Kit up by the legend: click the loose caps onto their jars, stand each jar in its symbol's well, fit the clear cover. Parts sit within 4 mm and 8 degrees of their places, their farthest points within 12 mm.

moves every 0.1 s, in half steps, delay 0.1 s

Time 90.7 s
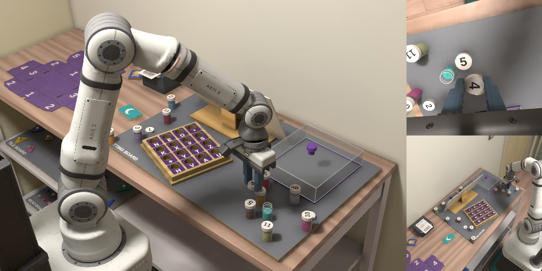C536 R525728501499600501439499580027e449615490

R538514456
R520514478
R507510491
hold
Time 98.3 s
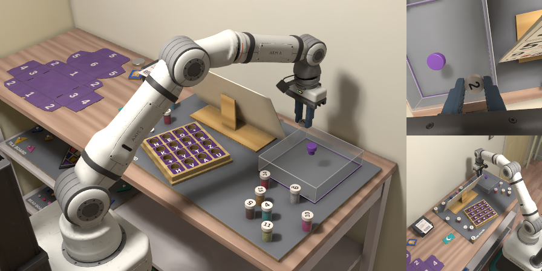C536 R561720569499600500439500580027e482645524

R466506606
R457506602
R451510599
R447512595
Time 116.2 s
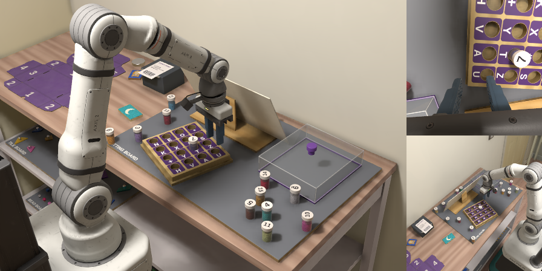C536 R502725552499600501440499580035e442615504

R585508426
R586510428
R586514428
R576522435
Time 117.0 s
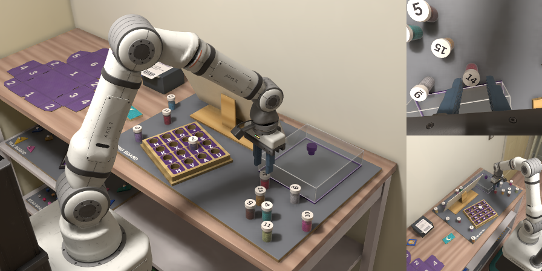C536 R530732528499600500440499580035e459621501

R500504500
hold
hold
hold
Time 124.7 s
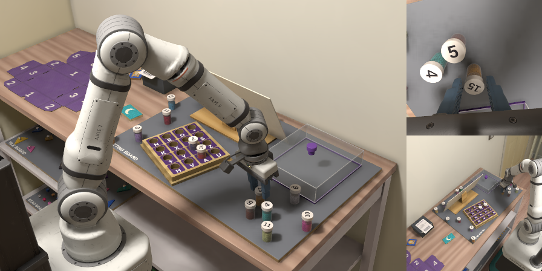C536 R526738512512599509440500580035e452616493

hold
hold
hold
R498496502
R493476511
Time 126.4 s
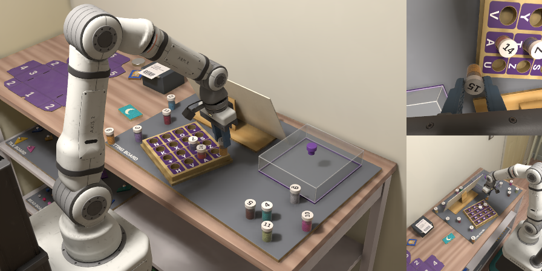C536 R500725558511599508440500580028e436613504

R449502593
R449502595
R449504593
R451504593
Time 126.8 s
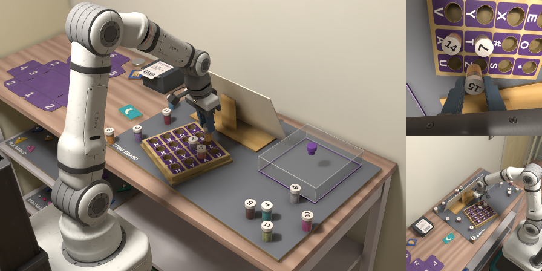C536 R490726578511599508440500580028e436615513

R450504591
R459508576
R469510557
R483510532
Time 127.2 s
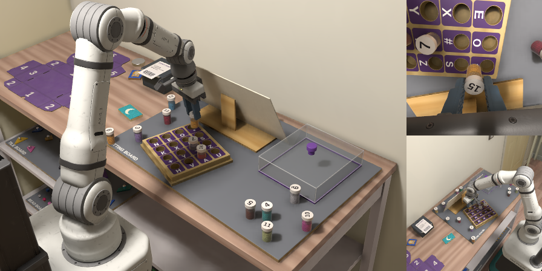C536 R480727595511599508440500580028e436619522

R493510511
R500506500
hold
hold
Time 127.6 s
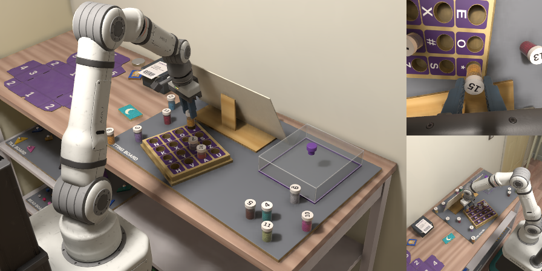C536 R479729597511599509440499580028e436619523

hold
R500512500
R500526500
R500532500
R500528500
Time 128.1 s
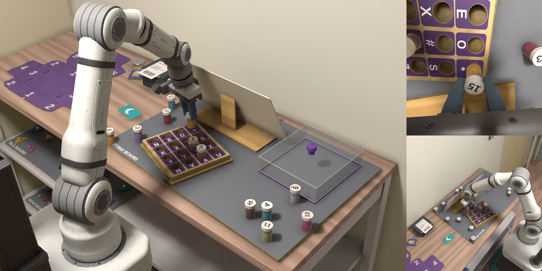C536 R479733597511599509440499580028e437620525

R500516500
hold
hold
R500500500500500500510
R500500500500500500508
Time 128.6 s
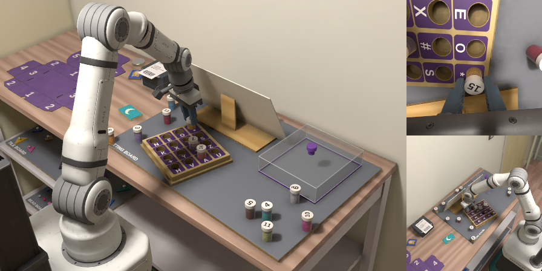C536 R479736597511599509440500580028e438621526

hold
hold
R500496500
R498472502
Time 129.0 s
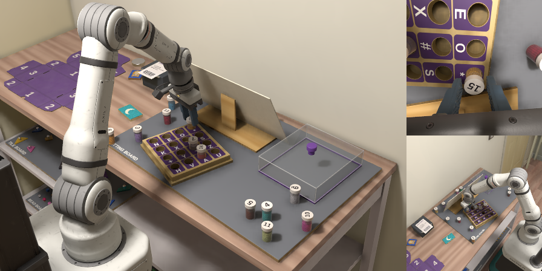C536 R479735597511599509440500580036e438621526

R493446507
R466440527
R438452550
R422470568
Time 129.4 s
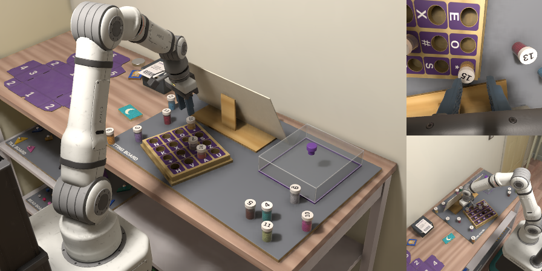C536 R470724605511599509440500580036e433619524

R420482572
R423490576
R425496581500500500500
R432498587
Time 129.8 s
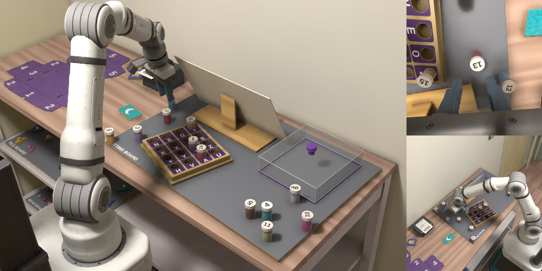C536 R454722621511599508440500580036e428622533

R440500592
R457502596
R475504601
R509506600
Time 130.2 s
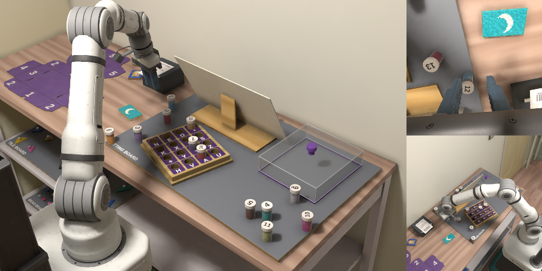C536 R446722638511599508440500580036e426632547

R543506594
R572508580
R585510568
R593510553
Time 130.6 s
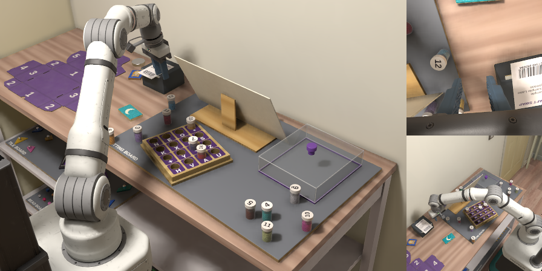C536 R458724656511599508440500580036e433647562

R600512543
R605516526
R602522514
R585528502
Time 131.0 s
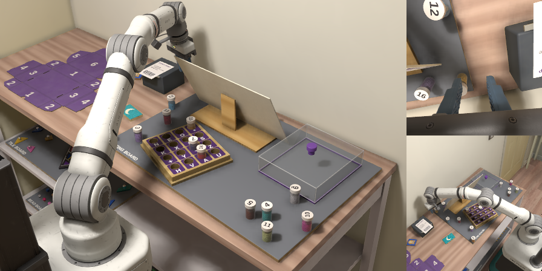C536 R479728662511599508440500580036e444662569

R560532496
R532524497
R510514499
R500506500
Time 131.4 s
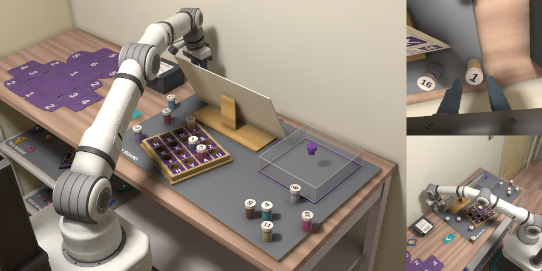C536 R488733662511599509440500580036e448667570

hold
hold
R498512500
R498524500
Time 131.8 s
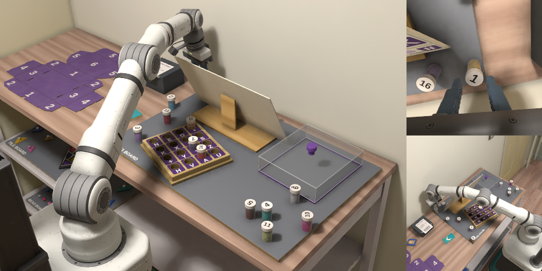C536 R488734662511599509440500580036e448667570

R500526500
R500516500
R500508498
hold
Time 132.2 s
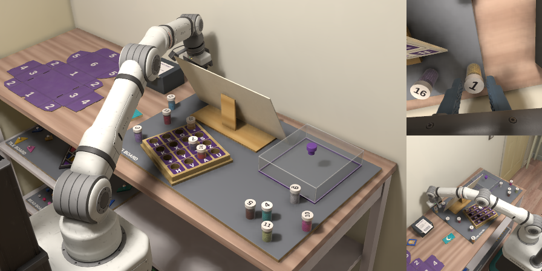C536 R488738662511599509440500580036e448667570

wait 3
R500498500500500500488
hold
R500500500
hold
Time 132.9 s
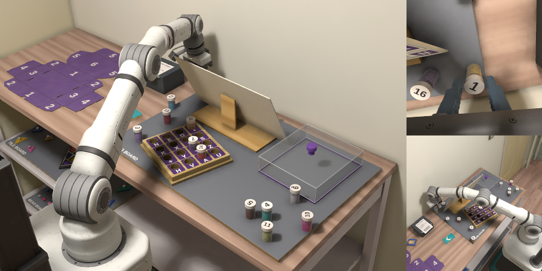C536 R488738662511599509440500580029e448667570

hold
hold
R498496500500500500495
R490476501
R476452500
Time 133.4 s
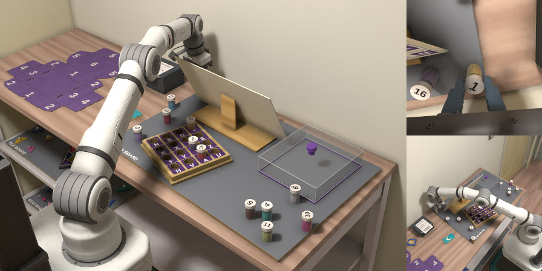C536 R487737662511599508440500580027e448667570

R445442497
R417448494
R402458485
R399468475
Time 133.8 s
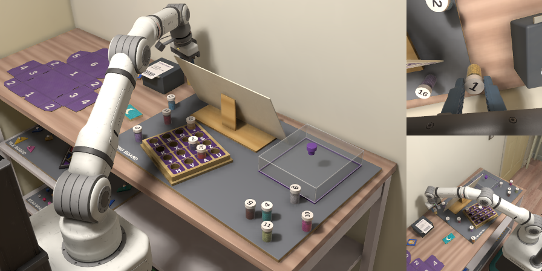C536 R470725660511599509440500580027e440656566

R400476463
R403482453
R410486438
R421490427
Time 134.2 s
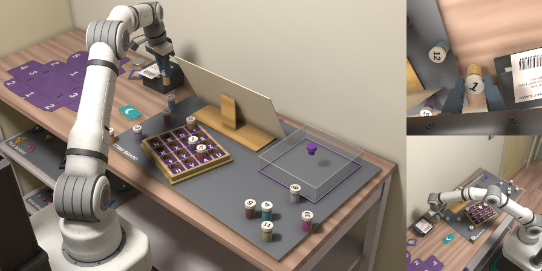C536 R450722649511599509440500580027e429641557

R440494415
R461496405
R492498396
R514500394
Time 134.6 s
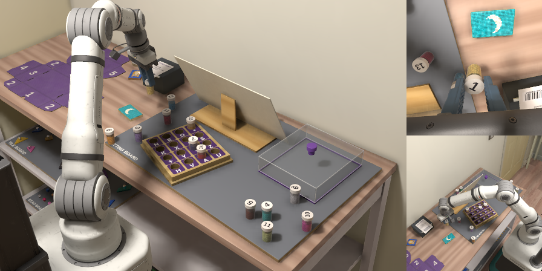C536 R444721632511599509440499580027e424627541

R535504398
R547504403
R557506406
R562508410
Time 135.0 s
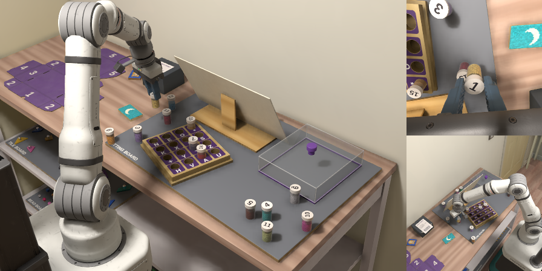C536 R453722611511599509440499580027e426619527

R566512415
R565516422
R556522434
R542526452
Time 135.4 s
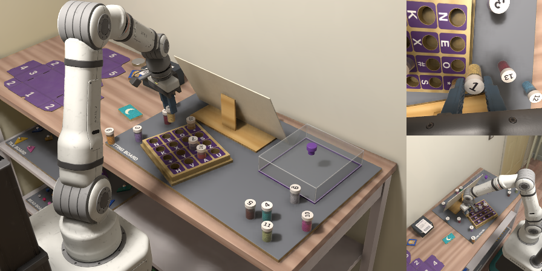C536 R466726595511599509440499580027e430616518

R522522476
R507514493
R500506500
hold
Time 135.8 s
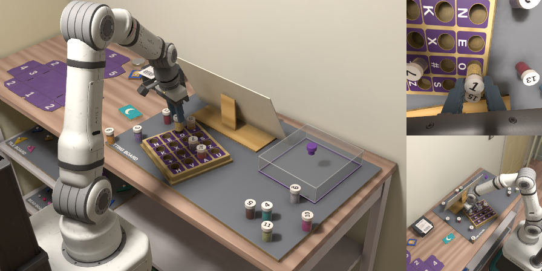C536 R469729592511599509440500580027e431616518

R500500500
hold
R500502500
R500512500
R498524500
R498530502
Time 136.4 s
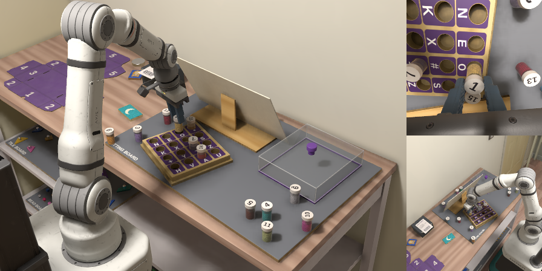C536 R469731592511599509440500580027e432617520

R500526500
R500516498
hold
R500500500
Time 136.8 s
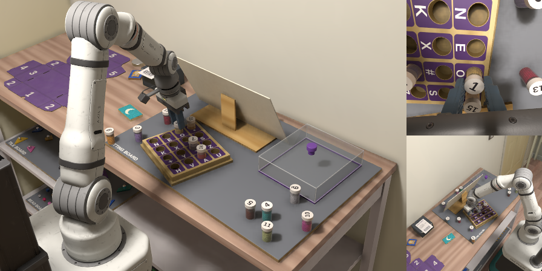C536 R469735592511599509440500580027e432618521

hold
R500500500500500500510
R500500500500500500508
hold
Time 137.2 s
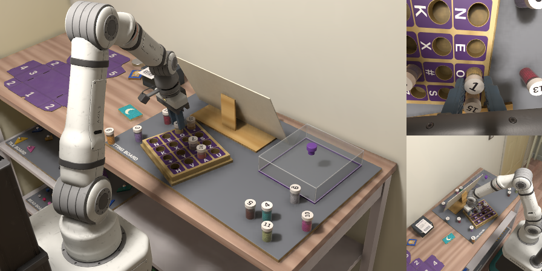C536 R469735592511599508440500580036e432618522

hold
R500494500
R498472502498498502500
R495450509496494504500
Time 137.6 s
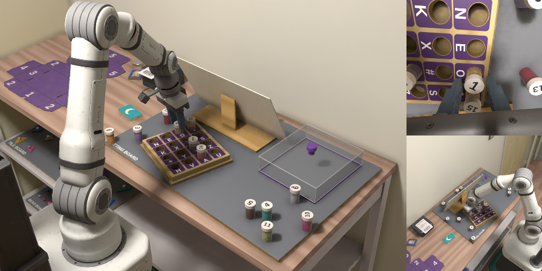C536 R469733592511599508439500580035e432617521

R481448538495488507500
R467464571493484509500
R459490592491484509500
R460510590491484509500
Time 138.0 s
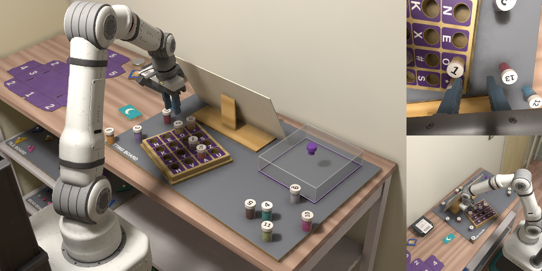C536 R462726607504600503431501572035e432620527

R468530567493486509500
R480540544497490506500
R490532521
R497516506
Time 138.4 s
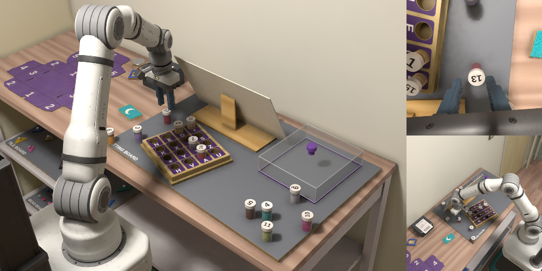C536 R458732615500600500427500568035e433626538

R500506500
hold
hold
hold
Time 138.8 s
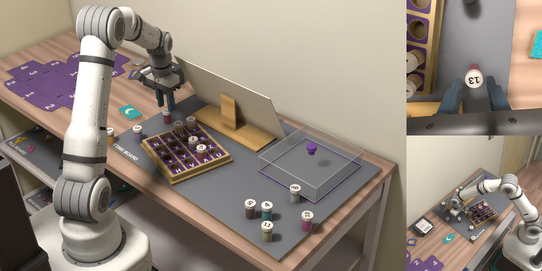C536 R458733615500600500427500568035e433627539

R500512498
R500524500
R500526500
R500518500
hold
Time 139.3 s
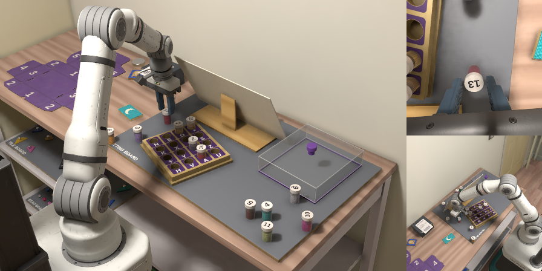C536 R458737615500600501427500568035e434628540

hold
hold
R500500498500500502488
hold
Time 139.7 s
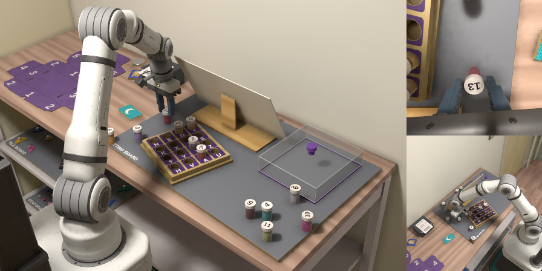C536 R458738615500600501427499568035e434628540

hold
hold
hold
hold
R500494500
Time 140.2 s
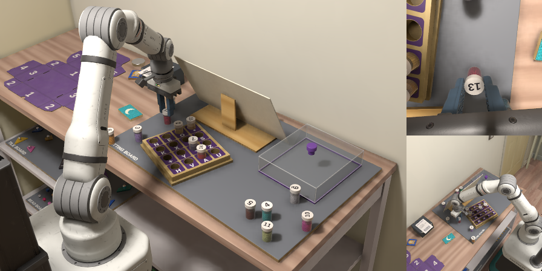C536 R458738615500600501427499568027e434628540

R504470496
R511442487
R527426463
R545426440
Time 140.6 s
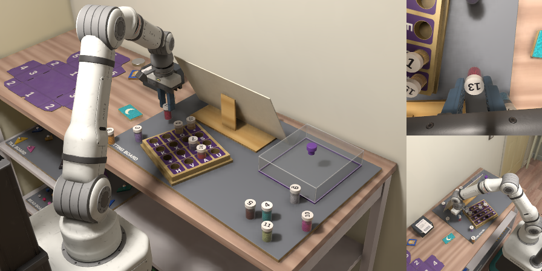C536 R461728612500600501427499568027e433624534

R559440422
R566456413
R568476409
R569488405498500498500
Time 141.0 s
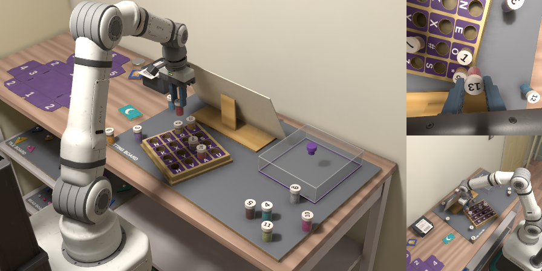C536 R474719594499600501427499568027e435618520

R571500405
R572508407
R570518407
R566528411
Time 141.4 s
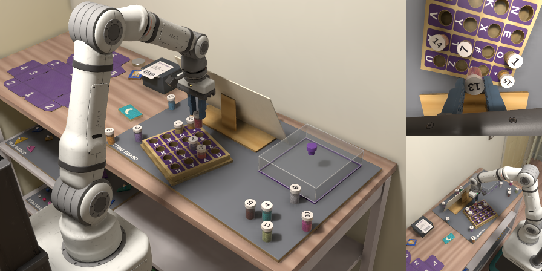C536 R489720575500600501427499568027e437615511

R552538431
R536544454
R518536478
R505520493
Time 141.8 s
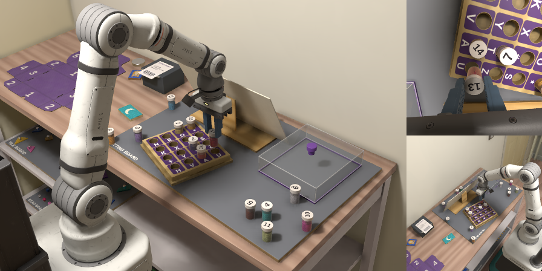C536 R497728564500600500427500568027e442616510

R500506500
hold
R500500500
hold
R498502500
R498514500
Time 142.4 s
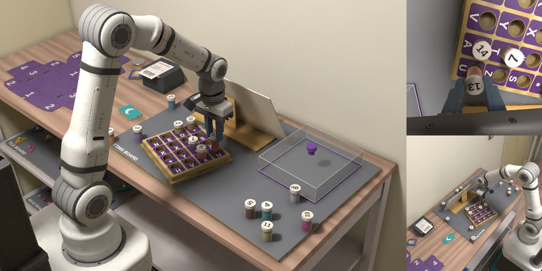C536 R497729564500600500427500568027e442616511

R498526500
R500532500
R500528500
R500516498
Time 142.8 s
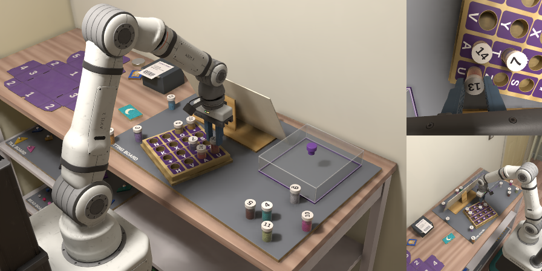C536 R497734564500600500427500568027e445618513

hold
hold
R500500500500500500510
R500500500500500500508
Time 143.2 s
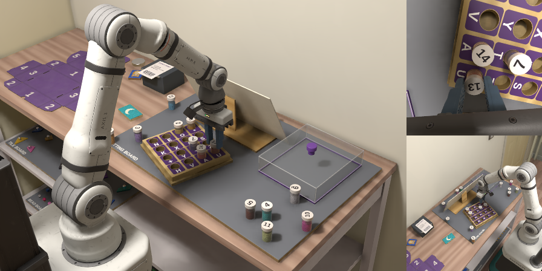C536 R497735564500600500427500568027e445618513

hold
hold
hold
hold
R500484500
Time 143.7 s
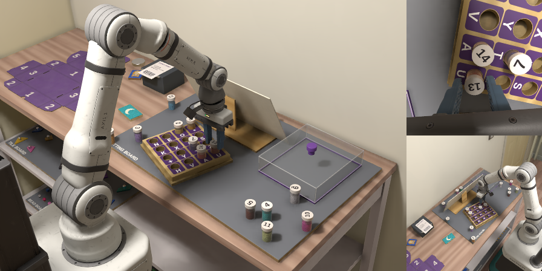C536 R497736564500600500427500568035e445618513

R502456498
R518442480
R546448453
R570464433
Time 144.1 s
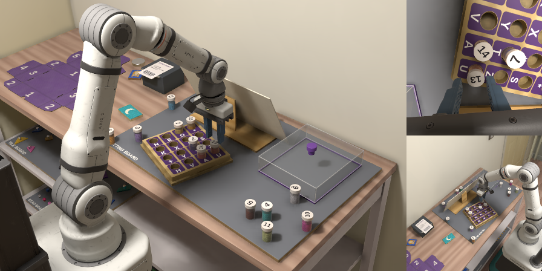C536 R499727561500600501427500568035e442616508

R577476424
R577486420
R579492420
R581498420
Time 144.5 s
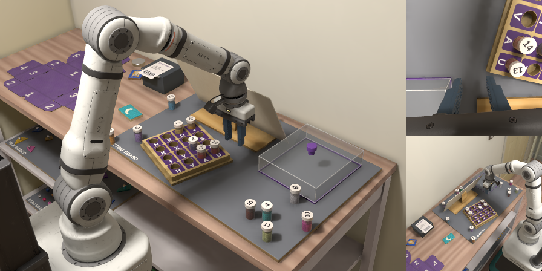C536 R515722546500600501427500568035e448616503

R579500422
R579504422
R579510422
R579516422
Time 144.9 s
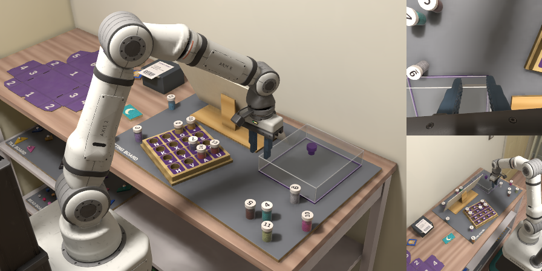C536 R532723529500600501427500568035e457619500

R577524422
R566532433
R548542451
R528538473
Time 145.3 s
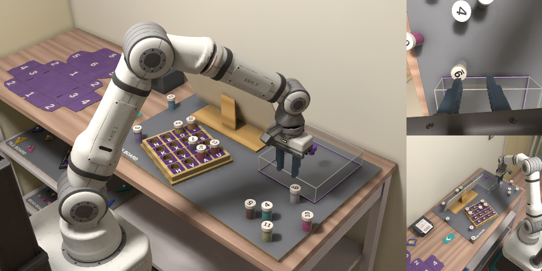C536 R547728515500600501427500568035e468625496

R511524489
R502510498
hold
hold
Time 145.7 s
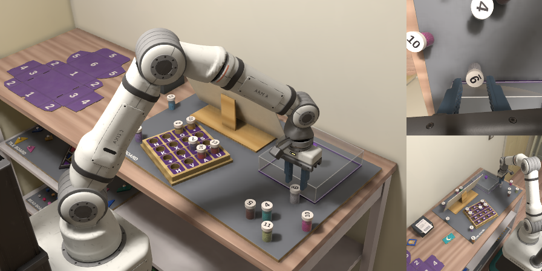C536 R549733512500600500427500568035e471626496

hold
R500514500
R498526500
R498526500
